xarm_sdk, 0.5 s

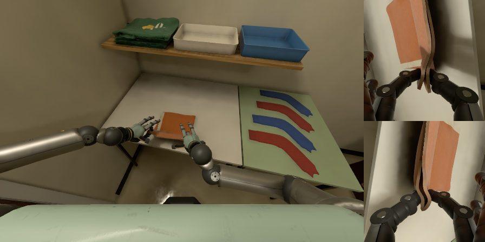R 470 -26 859, 68 19 -71, 70 11 70, 1, tips 0 -10 145, 23 77 145, 0 9 147, -23 77 145. L 514 179 860, 55 -44 -71, -60 39 -70, 0, tips 0 10 145, 23 -78 145, 0 -8 147, -23 -78 145. Base. Head 0 53. Camera 128 1 1467, 61 0 -80, 0 -100 0
right.set_servo_cartesian([469.8, -26.5, 858.8, 135.2, -3.2, 102.4])
right.set_gripper_position(7)
right.move_thumb(0.0, -9.6, 145.2)
right.move_index(23.0, 77.5, 144.9)
right.move_middle(0.0, 9.2, 147.3)
right.move_ring(-23.0, 77.4, 145.3)
left.set_servo_cartesian([514.2, 179.1, 860.2, -135.4, -2.7, -125.6])
left.set_gripper_position(1)
left.move_thumb(0.0, 9.7, 145.3)
left.move_index(23.0, -77.8, 145.0)
left.move_middle(0.0, -8.1, 147.1)
left.move_ring(-23.0, -77.8, 145.0)
base.move(0.0, 0.0, 0.0)
head.move(0.0, 52.6)

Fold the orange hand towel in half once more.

right.set_servo_cartesian([509.8, -36.3, 878.5, 144.0, -5.1, 96.7])
right.set_gripper_position(0)
right.move_thumb(0.0, 23.1, 122.6)
right.move_index(23.0, 78.1, 144.8)
right.move_middle(0.0, -40.2, 107.2)
right.move_ring(-23.0, 77.3, 145.3)
left.set_servo_cartesian([553.4, 171.3, 880.4, -144.2, -4.7, -121.1])
left.set_gripper_position(0)
left.move_thumb(0.0, -24.1, 123.0)
left.move_index(23.0, -78.3, 145.2)
left.move_middle(0.0, 39.5, 108.5)
left.move_ring(-23.0, -78.3, 145.2)
base.move(-0.1, 0.0, 0.0)
head.move(-0.2, 52.6)
